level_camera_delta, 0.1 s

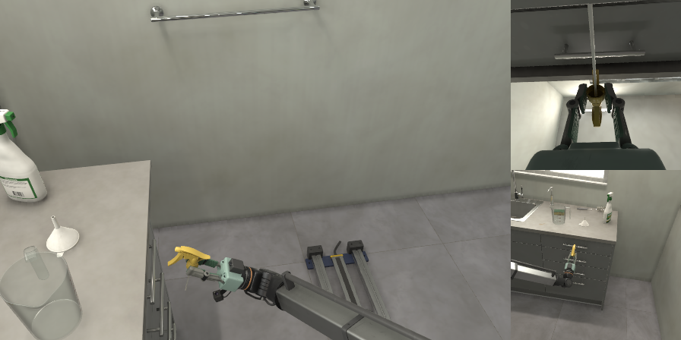R -177 937 739, -85 -52 -11, 14 -2 -99, 28. Camera 963, -1 64 77, 100 2 0

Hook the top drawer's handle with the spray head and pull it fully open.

R498501500501498501472
